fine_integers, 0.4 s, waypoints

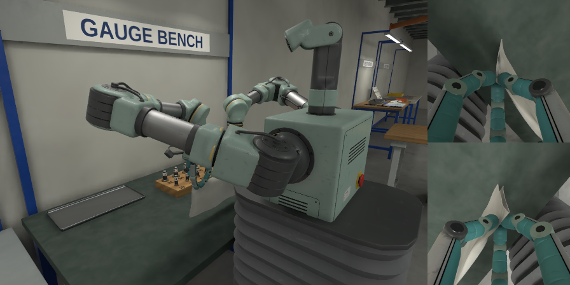R 373 -112 1016, 0 0 -100, -100 1 0, 5, tips 0 -9 146, 8 7 147, -9 7 147. L 374 93 1016, 1 -1 -100, 100 -1 1, 4, tips 0 7 146, 10 -7 147, -9 -7 147. Base. Camera -191 641 1372, 64 -72 -26, -75 -67 0
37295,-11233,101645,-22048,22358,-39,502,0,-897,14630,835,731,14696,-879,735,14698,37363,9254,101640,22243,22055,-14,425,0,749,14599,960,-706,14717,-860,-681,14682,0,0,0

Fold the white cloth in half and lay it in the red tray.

37512,-11144,102979,-22303,22122,-12,0,0,-294,14324,897,471,14640,-901,534,14654,37296,9224,102978,22103,22216,-29,0,0,252,14343,898,-498,14678,-804,-502,14687,1,1,0
